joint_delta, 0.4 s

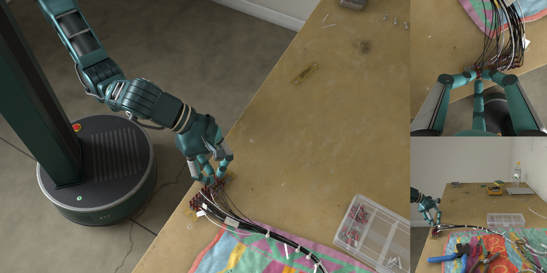R joints 68 56 74 37 -83 129, 398 -570 39, 22 -32 -92, -95 15 -28, 12, tips 0 -15 153, 13 7 152, -12 7 153. Torso joints 518. Camera 290 -931 731, 14 55 -82, 97 -24 0

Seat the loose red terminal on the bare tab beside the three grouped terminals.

R503508600498413563527t500487500i512507500m488507500
